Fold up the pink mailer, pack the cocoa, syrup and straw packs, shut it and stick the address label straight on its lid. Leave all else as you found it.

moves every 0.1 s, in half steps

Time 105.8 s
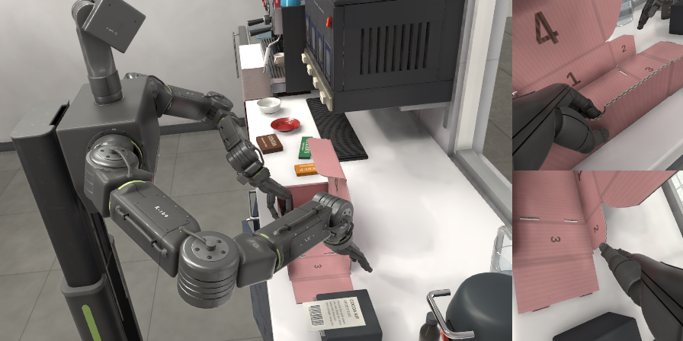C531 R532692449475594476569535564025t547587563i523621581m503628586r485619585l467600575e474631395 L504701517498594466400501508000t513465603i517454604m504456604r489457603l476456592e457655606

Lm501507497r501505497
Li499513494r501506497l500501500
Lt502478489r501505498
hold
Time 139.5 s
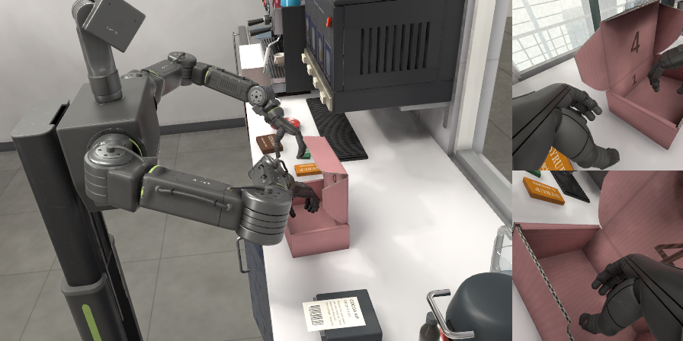C531 R519700521504600503584495554035t512515604i518563605m503563605r490564602l477565592e496635433 L516681571488586451403501525049t513492604i518430605m504430605r489429602l477427592e431627630

R506572501498498504500e496534520 L614498524478496506500
R501550498 L621498517481496503500
R499536497499500502500 L620500505481496503500
R497522497 L614500481486496503500
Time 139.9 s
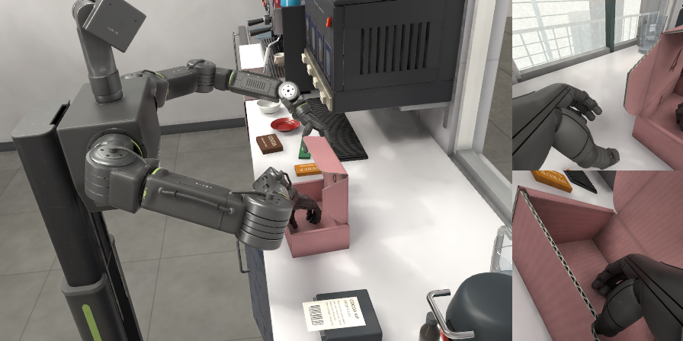C531 R519707521503600502584496554035t512515604i518563605m503563605r490564602l477565592e495640435 L537681574487579440403501523049t513492604i518430605m504430605r489429602l477427592e447632623

L606500460488498502500
Rt501500501 L575500460
R502516494500500500500t502499502
Rt502499502
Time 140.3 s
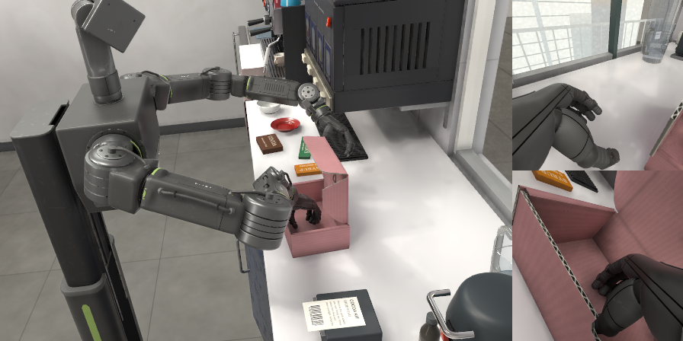C531 R519707521502600502584498555035t512516604i518563605m503563605r490563602l477565592e495640436 L549681569486576437403501523050t513492604i518430605m504430605r489429602l477427592e460636613

Rt502499502
hold
hold
R500518496
L502500496
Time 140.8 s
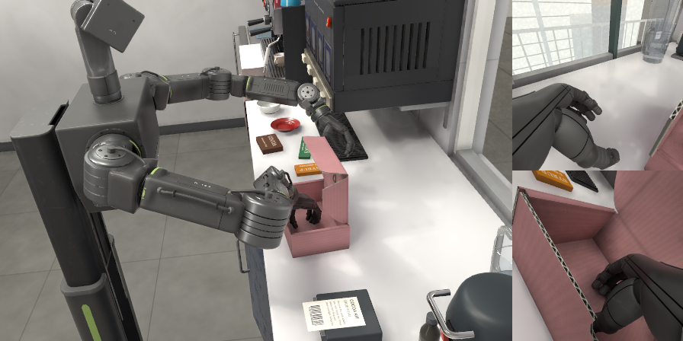C531 R519707521501600501584498555034t512516605i518563605m503563605r490563602l477565592e496639436 L549681569487577437403502522050t513492604i518430605m504430605r489429602l477427592e460636613

Rt503498501 L504498495
hold
hold
hold
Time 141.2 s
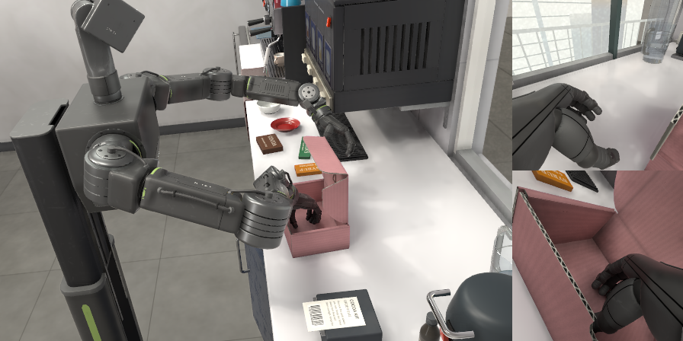C531 R519707521501600501584498555035t512516605i518563605m503563605r490564602l477565592e496639436 L550680569487577437403502522050t513492604i518430605m504430605r489429602l477427592e461636613

Rt503498500 L503502473497500501500
L501502451495500502500
L487502443492498503500
L469502454490498502500
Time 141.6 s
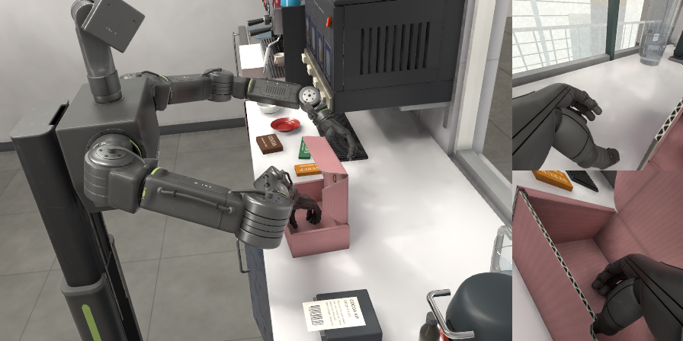C531 R519707521501600501584498555035t512515604i518563605m503563605r490563602l477565592e496639436 L550681562486575435402501522050t513492604i518430605m504430605r489429602l477427592e462637612

Rt503498501 L448502469488496503500e466498529
L437502475486494503500l500501500
L439502470481488503500
L446504458479486504500t501499500i500502500m500502500r500502500l500502500
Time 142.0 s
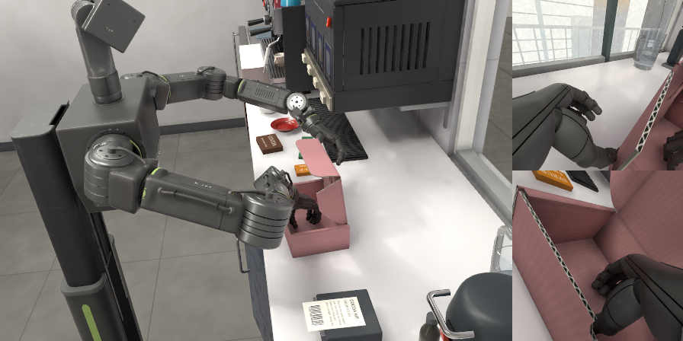C531 R519707521501600501584498555035t512515604i518563605m503563605r490564602l477565592e496639436 L540681557488569429402502518047t510489604i518430605m504430605r489429602l477428592e454637618

L464502448476484505500
L480502446479484504500t504498500i500503500m500502500r500503500
Rt504498501 L494502454481486503500t504497500r500503500l500503500
Rt505498501 L500502463484488502500t504487499i499507500m500503500r500505500l500505500
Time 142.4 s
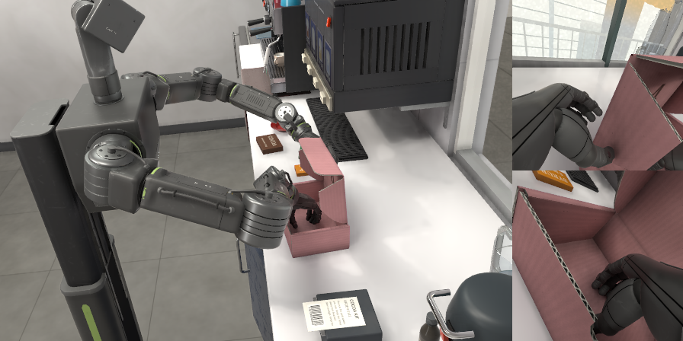C531 R519707521501600501584498555035t512515604i518563605m503563605r490563602l477565592e496639436 L536681548494559420400501508042t509487604i518432605m504432605r489432602l477430592e451639619

L503502473487488501500t505473494i499514498m500508499
L507500479491490501500t505469491i499517497m500510498r500505500l500504500
L507502483493492501500t503482494i500509498m500506498l500503500
L508500486494494499500t502488496i500513497m500507499r500507500l500507500
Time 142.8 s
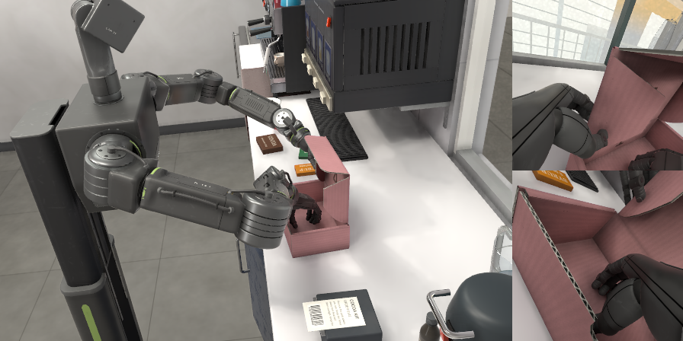C531 R519707521502600501584498555035t512515604i518563605m503563605r490563602l477565592e496639436 L536681545499553415400501502012t513466600i517443604m504441603r489438602l477436592e452640618

L507500488494496499500t502491497i500514497m500506500r500507500l500507500
L507500488494496499500t502490497r500506500l500506500
L507500488494496499500t502487495i500511497m500505499r500505500l500505500
Rt505499502 L505500487494496499500t502485494i500510497m500505499r500504500l500504500
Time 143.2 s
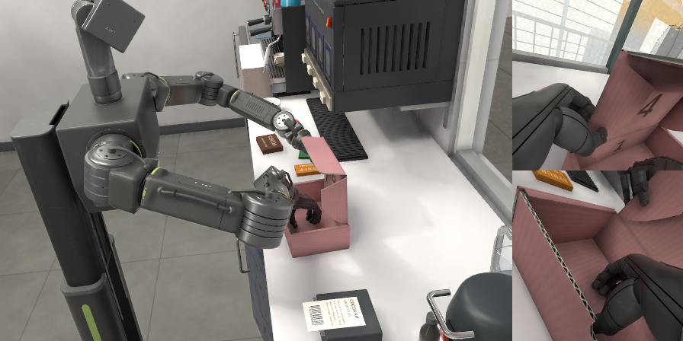C531 R519707521502600501584498555035t512515604i518563605m503563605r490564602l477565592e496639436 L538681544501550413400501499003t512464600i517450603m504447603r489445602l477444592e452642618

Lt502486494i501509498r500504500l500504500
Lt501492497i501506499m500501500r500503500
Rt507498501 Lt500498500i501503500m500500501
Lt500502501i500501500m500499501
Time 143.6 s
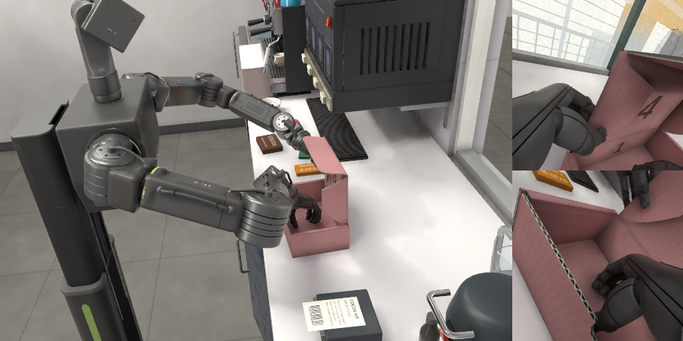C531 R519707521502600501584498555035t511516605i518563605m503563605r490563602l477565592e496639436 L538681544503548412400501497002t512464601i518449604m504449603r489449602l477447592e452642618

Rt507498500 L502500490t500504502i500501500m500498501
Lm500499501r500502500l500502500
Lt500502501i500500501
Rt506497500 Lt500501501i500499501
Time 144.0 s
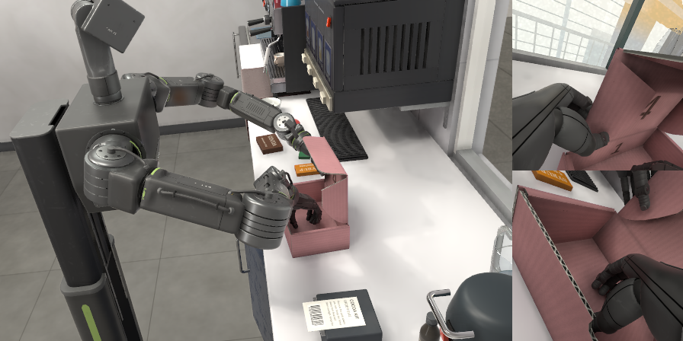C531 R520707521501600501584498555034t513516605i518563605m503563605r490564602l477565592e496639436 L538681542502548412400501498009t511470603i518449605m503447605r489450602l477449592e452642617

Lt501501500
Lm500499500
Lt502500500
hold
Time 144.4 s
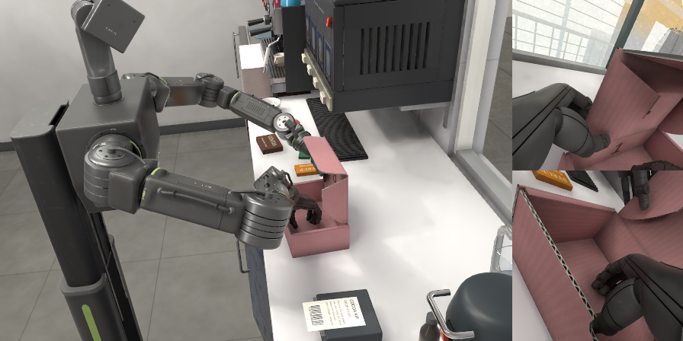C531 R520707521502600501584498555035t513516604i518563605m503563605r490564602l477565592e496639436 L538681542502548412400501498013t511472604i518448605m503447605r489450602l477450592e452642617

Rt505497501
Lt501499500i500499500
hold
L498500499502502501500t501500500r500499500l500499500
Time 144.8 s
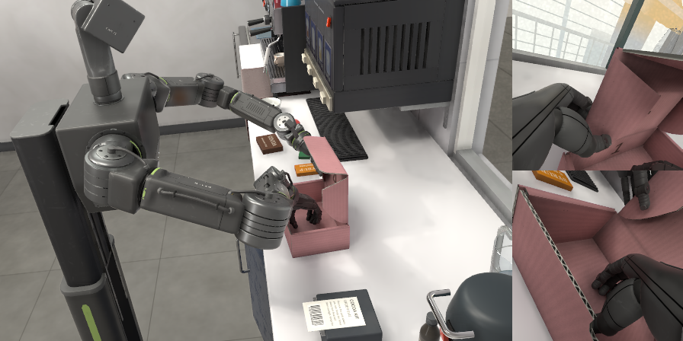C531 R520707521502600501584498555035t513516604i518563605m503563605r490563602l477565592e496639436 L538681542502548412400501498014t512473604i518447605m503446605r489450602l477450592e452642617

Rt505497502 L497500503504506500500r500498500l500498500
L495498507506508501500t501506500i500495500m500495500r500495500l500491500
L495498511506508501500t501505500i500496500m500496500l500495500
L496498520509510499500t501506500i500495500m500495500r500493500l500492500
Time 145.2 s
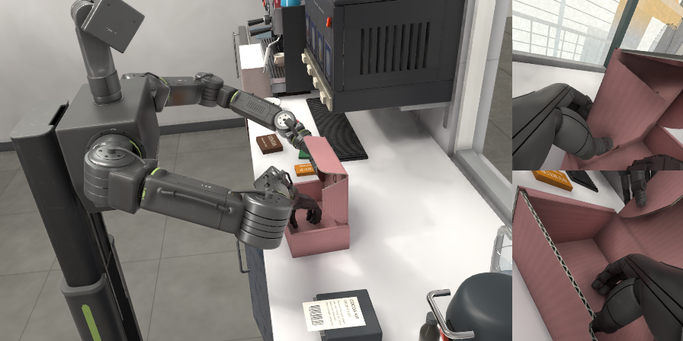C531 R520707521502600501584498555034t513516605i518563605m503563605r490564602l477565592e496639436 L537681544499551414400501502023t512478605i518443605m503443605r489446602l477443592e452642617

L496500531512514498500t501510500i500492500m500492500r500490500l500490500
L492498549518520499500t501510499i500492500r500490500l500490500
R497518497t505496500 L489496567523524497500i500495500e491482511
R495490496 L470494565529524493500t500501500m500498500
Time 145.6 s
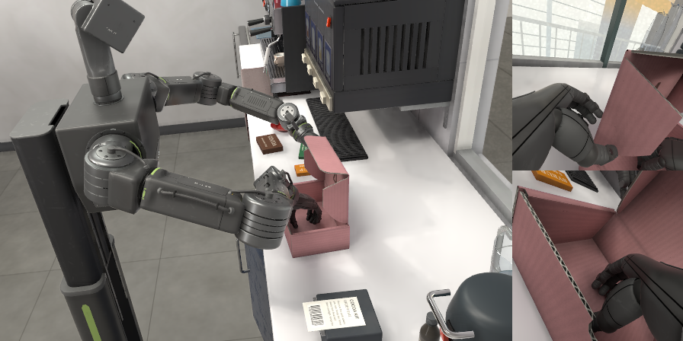C531 R520707521501600501584498555034t513516605i518563605m503563605r490564602l477565592e496639436 L536681552490559420401501513041t513489604i518435605m503435605r489435602l477433592e450641619

R490446493502502494500 L442496545533522488500
R488402493e508448477 L412496519535520484500
R483376489505502493500t497501500e508432475 L394492503536518483500
R475390468505498493500t496502500 L389492494535518480500
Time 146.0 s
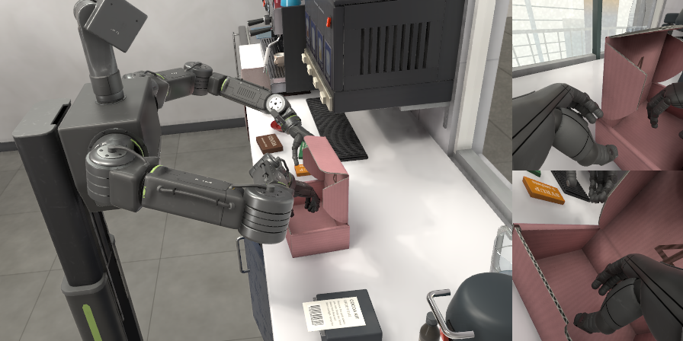C531 R518694520504600503584495554038t517513605i518563605m503563605r490563602l477565592e496632432 L523681558487576436403505526040t513487604i518435605m503435605r489435602l477432592e441634626

R462420441506494492500t496503499 L394494494535516480500i500499500m500499500r500499500
R460452411508490492500 L408494496535514480500t499506500i500494500m500494500r500494500l500494500
R462472390509488495500 L428496500534512477500t499507500i500492500m500492500r500492500l501494500
R476484377513486501500e420480360 L448496504532512475500i500494500m500494500
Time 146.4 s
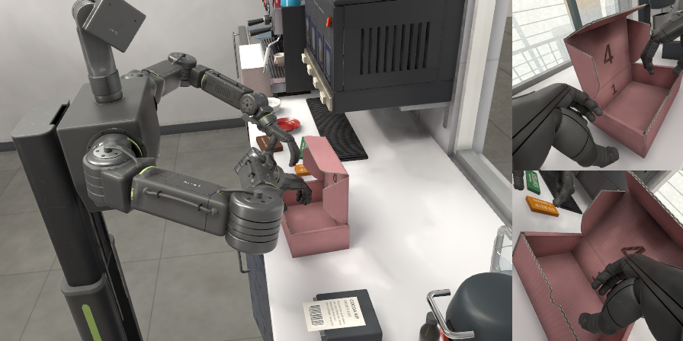C531 R512683508509599508581488557035t513516604i518563605m503563605r490563602l477565592e491627416 L507681559493589455407511536049t512491605i518430606m503430605r489430602l476427592e430627630

R494492371517486507500m500499500r500499500e403476361 L464496509530510471500t500503500l500498499
R506494372517486505500t500504500i500495500m500495500r500494500l500496500e392472371 L472496510530508471500
R510494378512482497500 L476496511529508469500
R506490388506478485500i500495500m500495500l500496500 L475496513529508469500
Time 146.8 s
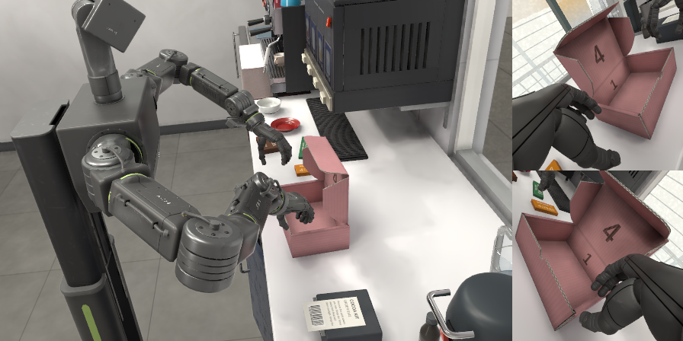C531 R512681486506598518575484564029t513518604i518560605m503559605r490559603l477562592e473623392 L502680562508596472412520544055t512494605i518427605m503427605r489427602l477428592e423625632

R501490394501476477500t499503500i500497500l500496500 L474496515530508469500
R499490421499480476500t500504500 L480498511523506477500
R497494455t501515496i500492498m500496498
Rt500501500i500499500m500499500 L497500503504502495500
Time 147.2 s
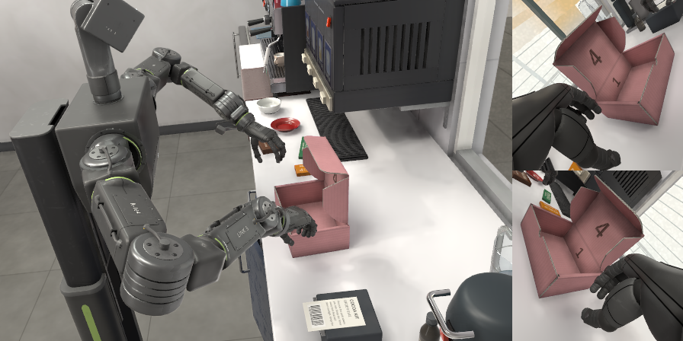C531 R512680471517597520564474572018t513524604i518555605m503556605r490558602l477559592e457621382 L499680564522596485418526550055t512494605i518427605m503427605r489427602l477428593e418624632

Ri500501500m500501500
Ri500504501
hold
hold
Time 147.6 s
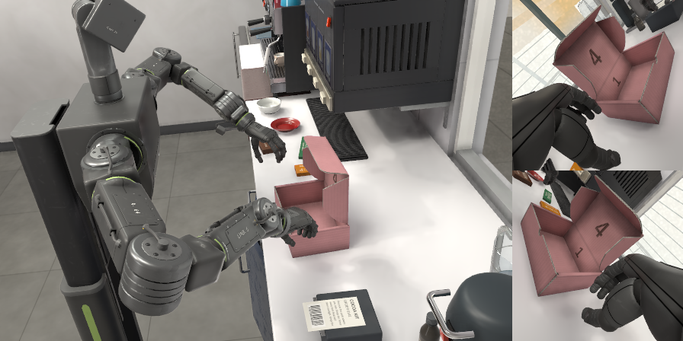C531 R513680471517597520564474572022t513522604i518556605m503556605r490558602l477559592e457621382 L499680564522596486418526551055t512494605i518427605m503427605r489427602l477428593e418624632

L496498498
R497500497 L494498499
hold
R496500498
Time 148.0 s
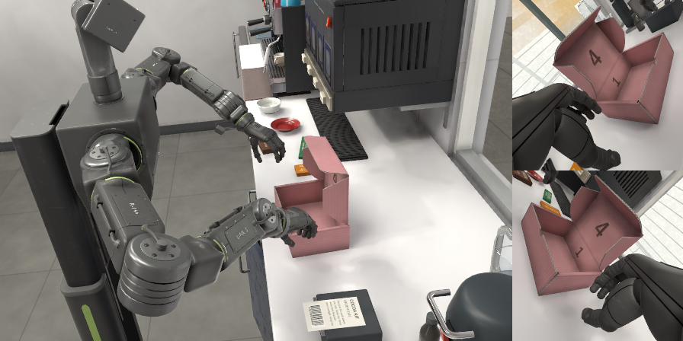C531 R513680470517597519564474572022t513522604i518557605m503557605r490558602l477559592e457621382 L499680564522596486418526551055t512494605i518427605m503427605r489427602l477428593e418624632

hold
hold
hold
R498500499 B498502499
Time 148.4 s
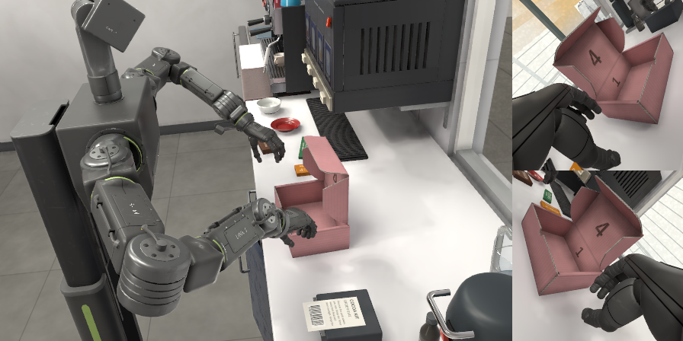C531 R512680470517597519564474572022t513522604i518557605m503557605r490558602l477559592e457621382 L499680564522596486418526551055t512494605i518427605m503427605r489427602l477428593e418624632

B491510494
L496498500 B481523487
B473534481
B470538479
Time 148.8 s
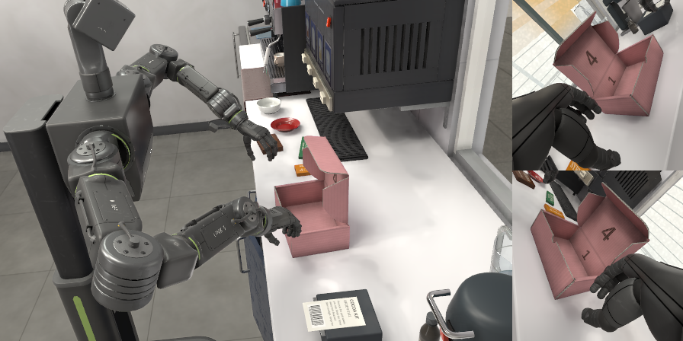C531 R501680475518597519567474569022t513522604i518557605m503557605r490558602l477559592e444621388 L491680569522596485420526554055t512494605i518427605m503427605r489427602l477428593e414623640

R492496509498500499500 B471536480
B476528485
B486516491
hold
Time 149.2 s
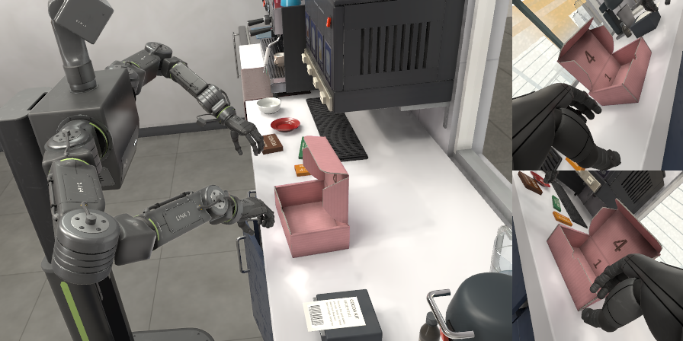C531 R489679482519597517570475567022t513522604i518557605m503557605r490558602l477559592e428621398 L483679577521596483422527557055t512494605i518427605m503427605r489427602l477428593e410624650

hold
R505502493
hold
hold
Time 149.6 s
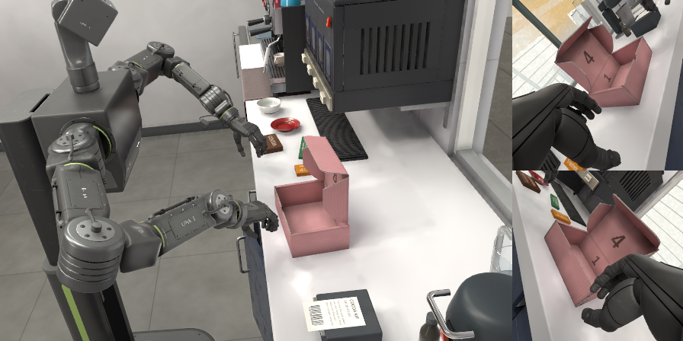C531 R491680480518597518570475567022t513522604i518557605m503557605r490558602l477559592e428621397 L485680575521596484422526557055t512494605i518427605m503427605r489427602l477428593e410624650

hold
hold
hold
hold
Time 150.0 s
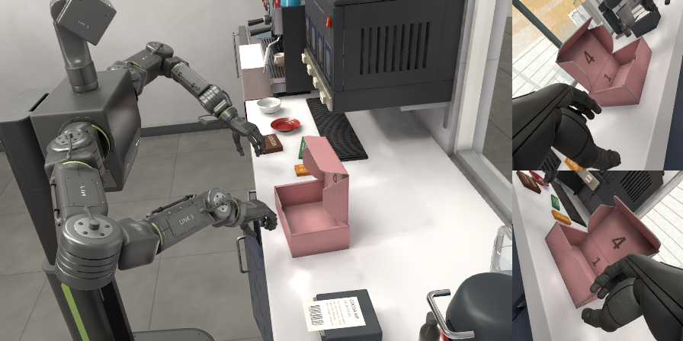C531 R491680481518597518570475567022t513522604i518557605m503557605r490558602l477559592e428621397 L485680576521596484422526557055t512494605i518427605m503427605r489427602l477428593e410624650

hold
hold
hold
L506508537500486504500t500505500i500494500m500494500r500495500l500494498
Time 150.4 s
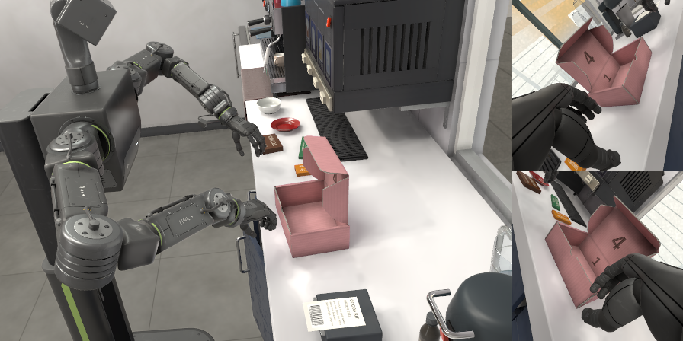C531 R491680481518597518570475567022t513522604i518557605m503557605r490558602l477559592e428621397 L485680576521596484422526557055t512495605i518427606m503427605r489426602l477428593e410624650

L514516573502472510500t500511500i500489500m500489500r500489500l500489496
L519522599502462512500t500515498i500487499m500484500r500486500l499486494
L520522606504460510500t500511498i500491499r500491500l499489495
L519524608503460512500i500494499m500494500r500494499
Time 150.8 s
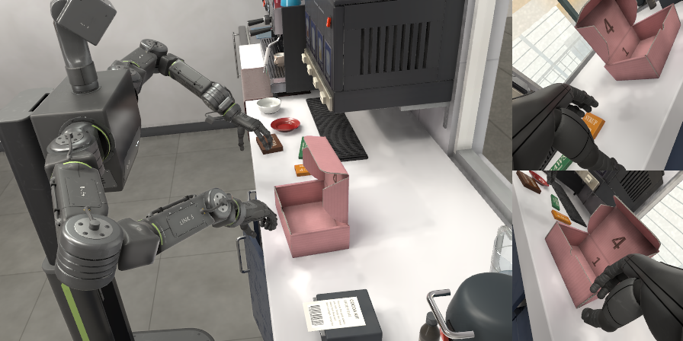C531 R491680481518597518570475567022t513522604i518557605m503557605r490558602l477559592e428621397 L488684593517598489410520538081t512509603i518413605m503411605r489413603l477414587e405621651

L520524606503460512500l500497498
L520524606503460512500t500501500
L520522606504460510500
L520522606504460510500
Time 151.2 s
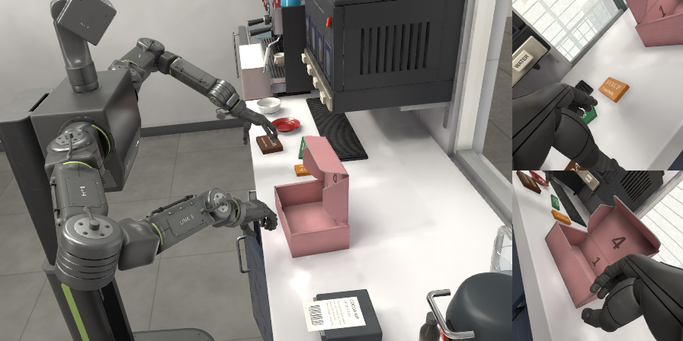C531 R491680481518597518570475567022t513522604i518557605m503557605r490558602l477559592e428621397 L492688613511599494402512515081t512511603i518411604m503410605r489410602l477415587e402620651

L520522606503460512500
L522522607503460512500
L522524607505460513500
L523524605505462513500
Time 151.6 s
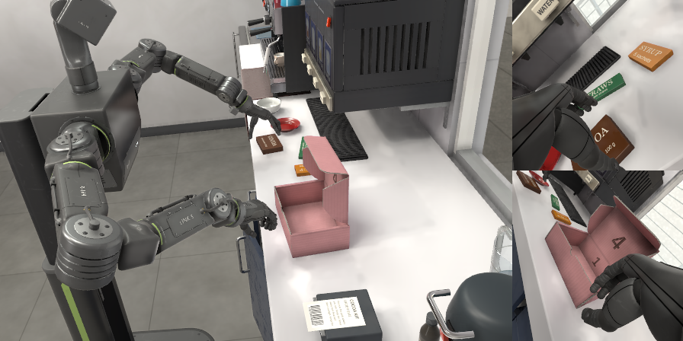C531 R491680481518597518570475567022t513522604i518557605m503557605r490558602l477559592e428621397 L496693632504600498401504491081t512510603i518411604m503410605r489410602l477415587e404621651

L520522597504464510500
L512514568504474506500
L506506533
L501500509502496501500
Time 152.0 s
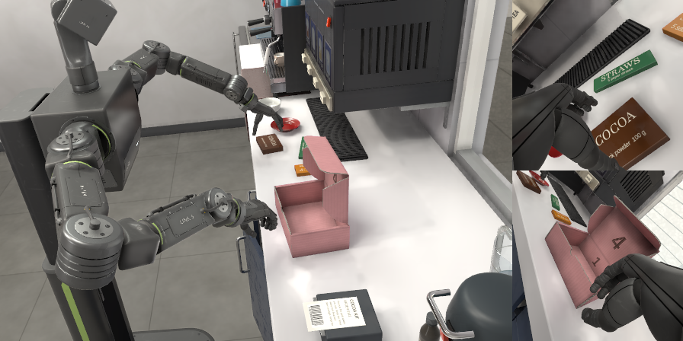C531 R491680481518597518570475567022t513522604i518557605m503557605r490558602l477559592e428621397 L498695643500600500403500477081t512510603i518411604m503410605r489410602l477415587e407623651

hold
hold
L500518496
L501538494
L501548494
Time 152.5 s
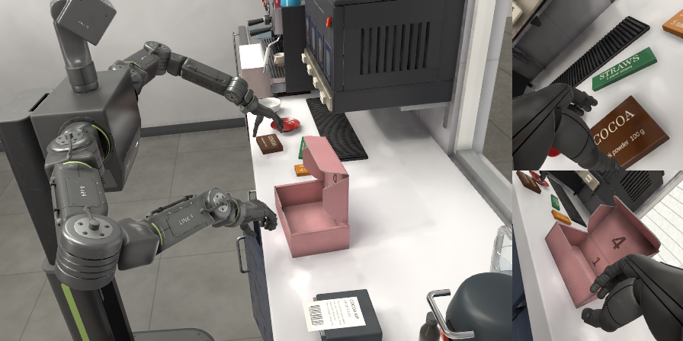C531 R491680481518597518570475567022t513522604i518557605m503557605r490558602l477559592e428621397 L498698643500600500403500477081t512510603i518411604m503410605r489410602l477414587e408624650

L502542496
L499540497
L499534497
L496524498
